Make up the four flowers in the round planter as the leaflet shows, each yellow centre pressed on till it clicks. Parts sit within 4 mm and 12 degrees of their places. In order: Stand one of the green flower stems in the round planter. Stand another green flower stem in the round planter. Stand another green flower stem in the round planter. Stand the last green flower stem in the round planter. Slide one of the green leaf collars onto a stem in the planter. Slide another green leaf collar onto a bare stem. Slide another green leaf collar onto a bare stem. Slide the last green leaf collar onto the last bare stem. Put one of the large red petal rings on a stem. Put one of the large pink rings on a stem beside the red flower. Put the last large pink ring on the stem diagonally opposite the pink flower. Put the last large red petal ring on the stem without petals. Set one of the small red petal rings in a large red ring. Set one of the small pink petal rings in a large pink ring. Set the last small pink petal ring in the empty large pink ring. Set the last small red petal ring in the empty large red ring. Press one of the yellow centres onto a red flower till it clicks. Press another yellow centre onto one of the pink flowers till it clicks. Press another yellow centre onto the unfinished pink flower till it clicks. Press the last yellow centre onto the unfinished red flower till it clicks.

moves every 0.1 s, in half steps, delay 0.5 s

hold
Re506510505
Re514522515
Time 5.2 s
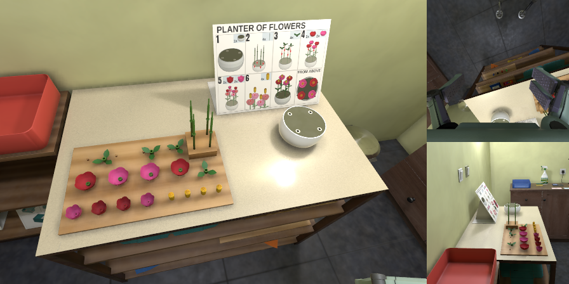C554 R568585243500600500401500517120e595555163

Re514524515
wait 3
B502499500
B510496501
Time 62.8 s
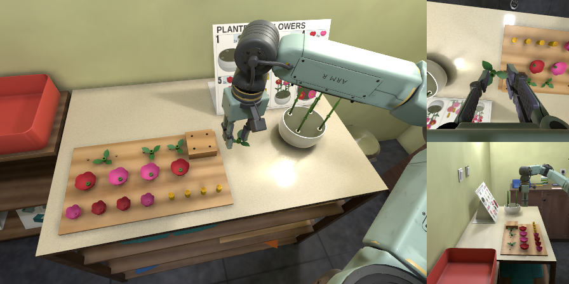C554 R523612334499600499403499475034e605562300

R579460553502536499500
R582466556502538499500
R582474556502538499500
R583482558502536499500
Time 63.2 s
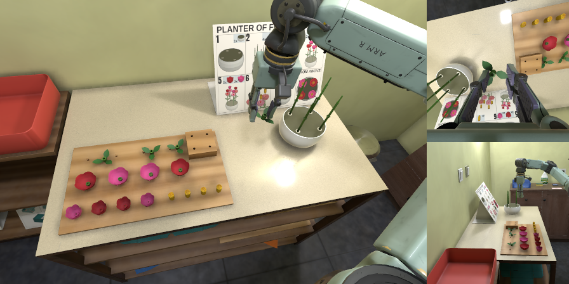C554 R537599344500600500400500502034e609556293

R586488558500536497500
R588494562500538497500
R584500560502536499500
R583502558502536499500
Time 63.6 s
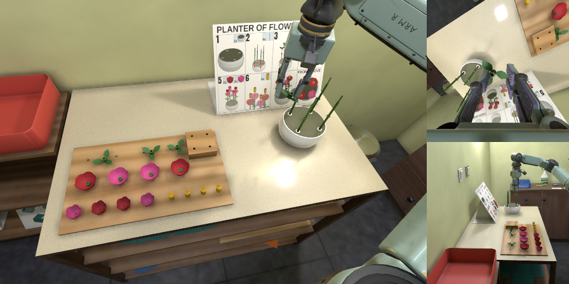C554 R554591356499600500404499529034e610553289

R584504560502536499500
R575506554502536499500
R559510543502536499500
R545510531500532497500
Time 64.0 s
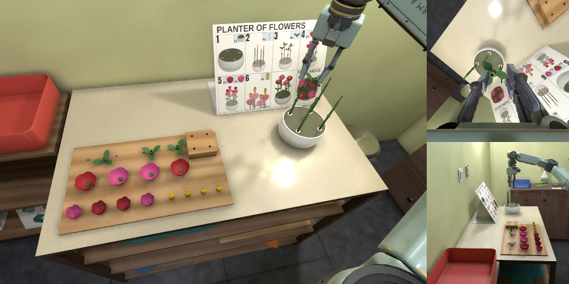C554 R572589368500600499416500554034e610553290

R527510520500524497500
R513510510502514499500
R504504505
hold
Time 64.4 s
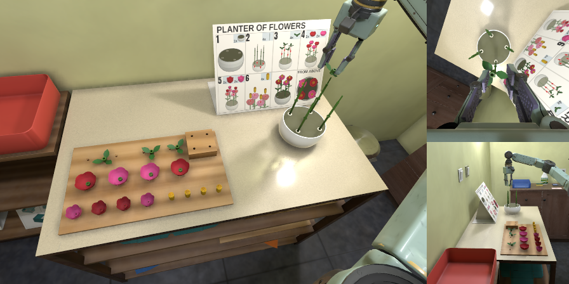C554 R589589380499600499433500574034e606555295

R498500501
hold
hold
hold
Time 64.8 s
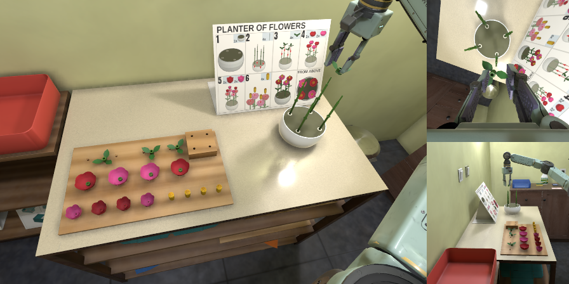C554 R594591384500600500445500583034e604556298

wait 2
R494506502502500489500
R487512502503500480500
R483518500502500479500
R486522498501500484500
R492524499501500492500
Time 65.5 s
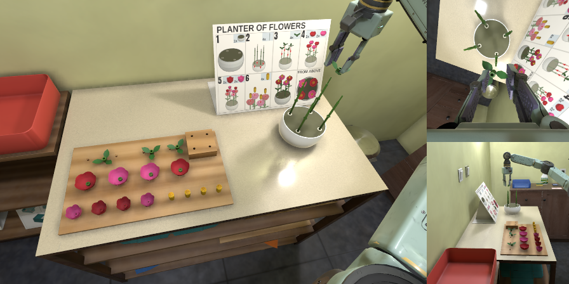C554 R594591384500600500444500583034e604556298

R498522497
R498518497
R496512498
R496510498
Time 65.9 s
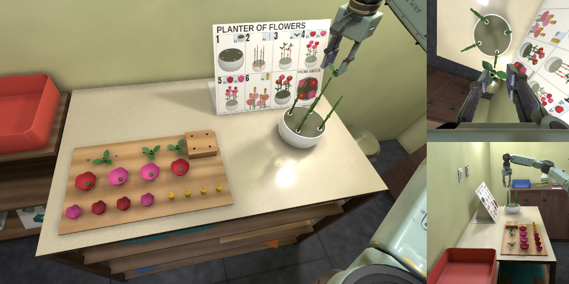C554 R592593384511599501445505583034e604555297

R498510497e501496494
R499508498
R499506498
R499508498
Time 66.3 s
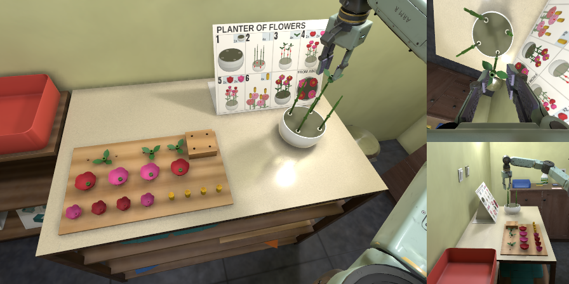C554 R590598383514599502445506583034e605556297

R500510497
R500510497
R499508498
hold
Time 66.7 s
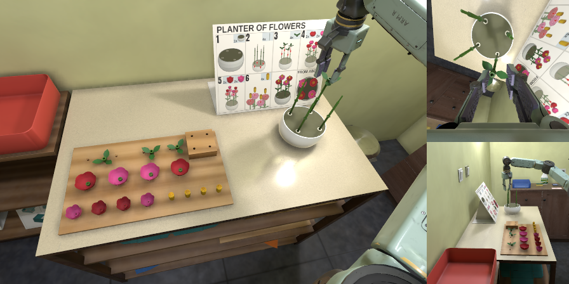C554 R590600383514599502445506583034e605555296

R500502500
hold
hold
R500506503494500505500
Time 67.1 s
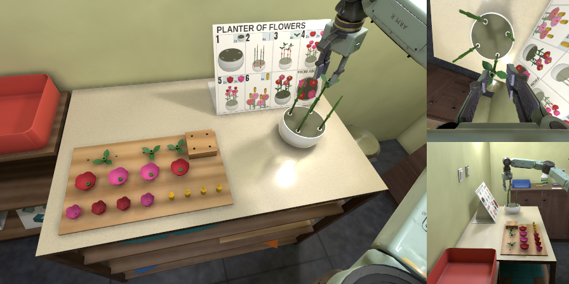C554 R590602382514599502445506583034e606556296

R502512506487500510500
R503526508484500509500
R502538506486500508500
R500546503
R500552500497500502500
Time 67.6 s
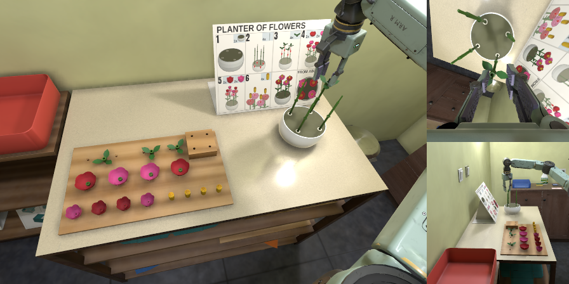C554 R590603382514599502445506583034e606556296

R502544499
R500530500
R500516500
hold
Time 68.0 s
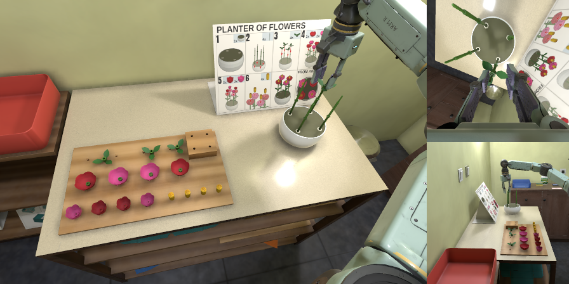C554 R590607384508599492444511582034e603561301

hold
hold
R500500500500500500530
hold
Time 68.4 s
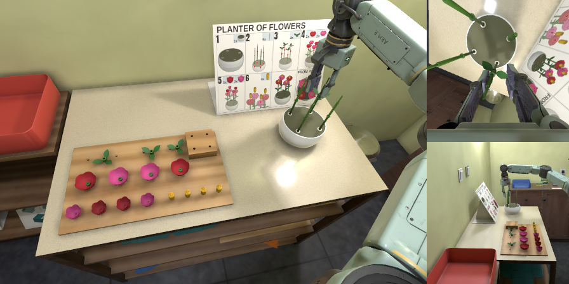C554 R590616384507599491444511582034e605565302

hold
hold
hold
hold
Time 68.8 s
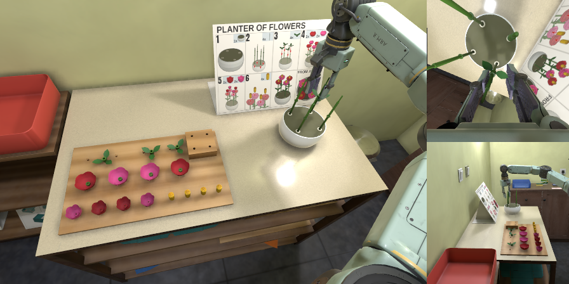C554 R590617384507599491444511582034e605566302

hold
hold
R500494500505500504500
R498482501516500511500
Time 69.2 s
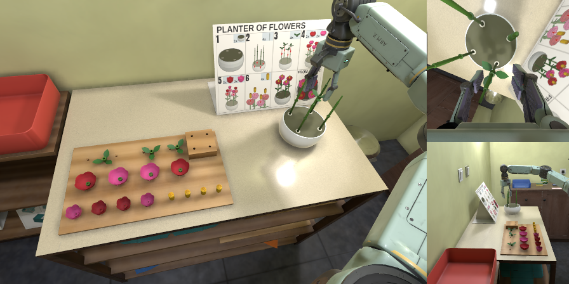C554 R590617384507599491444511582062e605566301

R498462501518500514500
R500444500
R493442498
R482454493
R461470481
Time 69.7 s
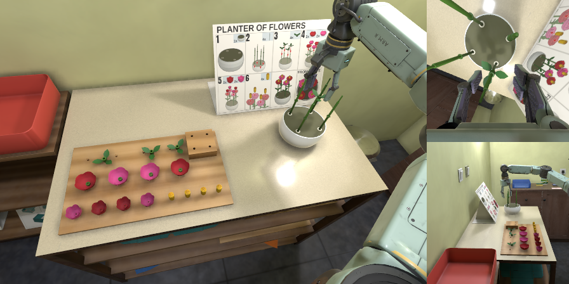C554 R590616384505600493444508583064e606565301

R432480468
R409490458500502500500
R401498454
R397504452
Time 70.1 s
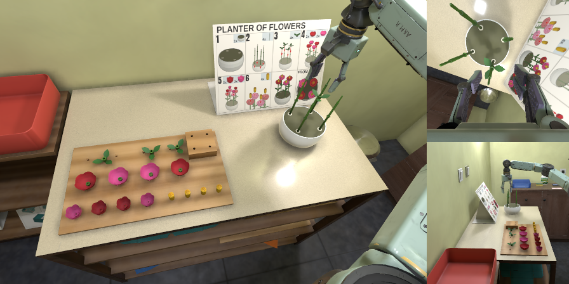C554 R589606384500600500444500583064e608562297

R393506450498502501500
R393508450e492508513
R393508450e488512521
R395512453498502501500
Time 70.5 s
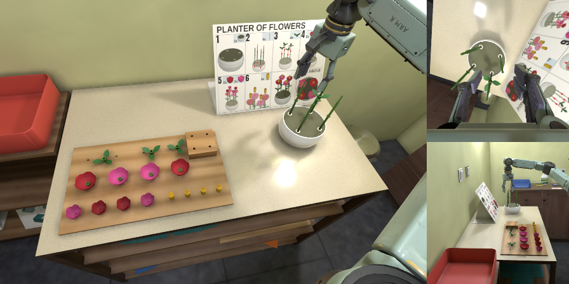C554 R574602376500600500445500583064e608558295

R397512455
R394514454e469510533
R395518459e467524542
R395526463501502502500e458520544
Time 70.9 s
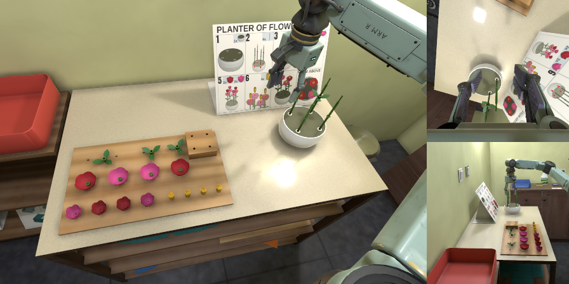C554 R552603366500600500445500584064e607556295

R394532464
R397540472498502501500
R399546478
R401556484
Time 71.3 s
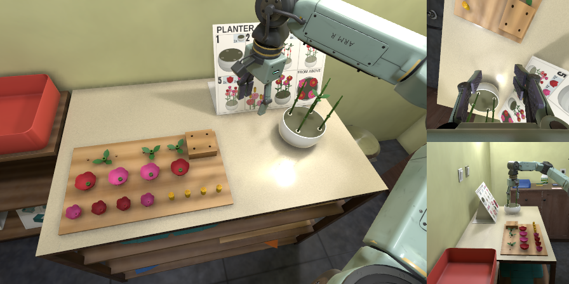C554 R530606356500600500446500584064e602557300

R404562489501502502500
R409570495
R414574499
R428572501
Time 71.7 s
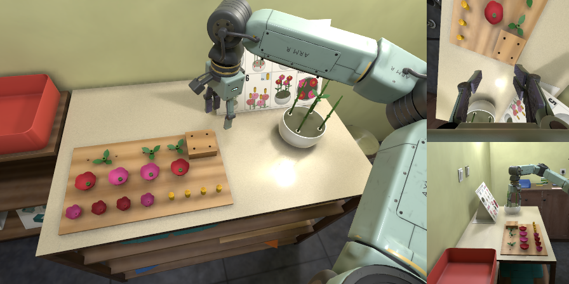C554 R508614349500600500447500585064e591560310

R454564502501502502500
R476552505
R498536507
R505520506
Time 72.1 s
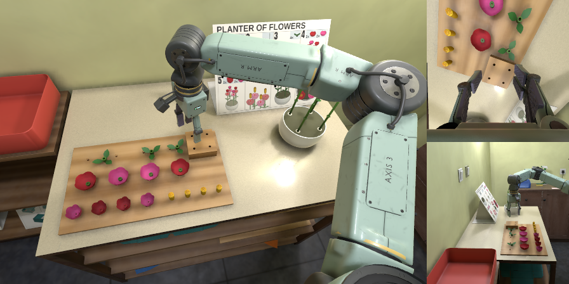C554 R488627347501600500448500586064e576564318

hold
hold
hold
R502506499
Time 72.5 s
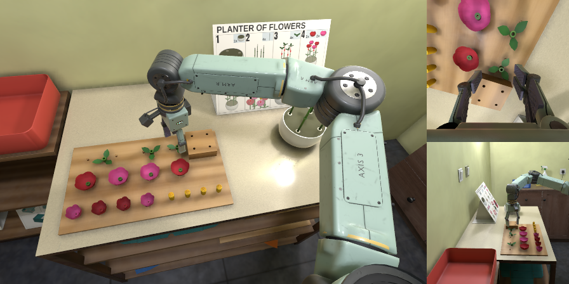C554 R479640347500600500449500586064e566571323

R500514500
R500524500500498500500
R498530501
R500528500500498500500
R500518500500498500500
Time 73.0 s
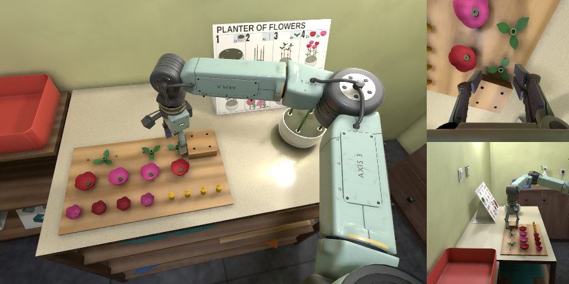C554 R480641348500600500449500586064e567572323

hold
hold
R500500500
hold
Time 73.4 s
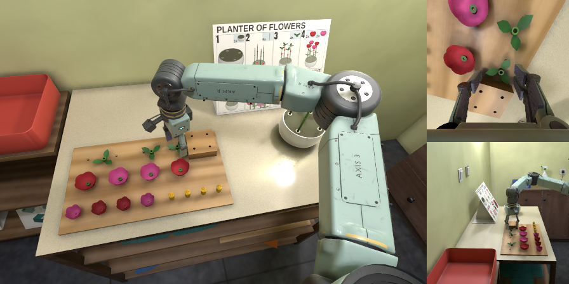C554 R480646348500600500448500586064e567574324

R500500500500500500485
hold
hold
hold
R500498500
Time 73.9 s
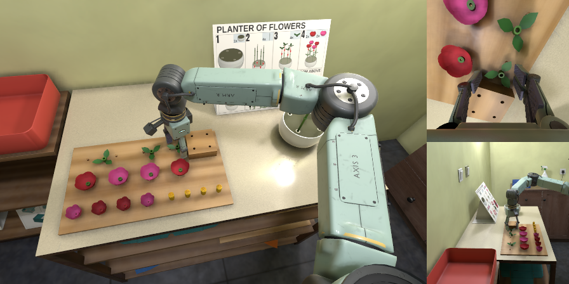C554 R480648348500600500447500585064e566575324

R500488500
R500472500
R503448500500498500500
R507428502500494500500
